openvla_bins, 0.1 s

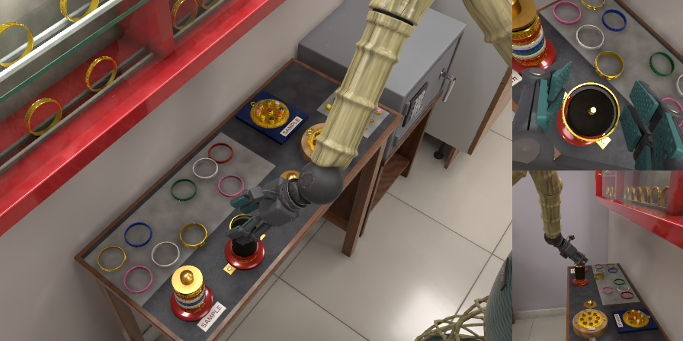R -33 109 1228, -68 37 63, 10 -80 59, 66. Base. Camera 1193, 0 -60 -80

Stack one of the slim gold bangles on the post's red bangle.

128 135 137 128 128 128 141 128 128 128
